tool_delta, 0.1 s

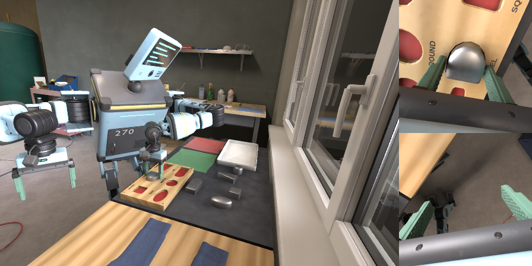R -436 365 504, 0 100 0, -80 0 -60, 110. L -181 450 771, 1 100 0, -95 1 32, 62. Base. Camera 488, 2 30 96, 100 -7 0

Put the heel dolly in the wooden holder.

R500500500 L500500501500499500506 B500500500
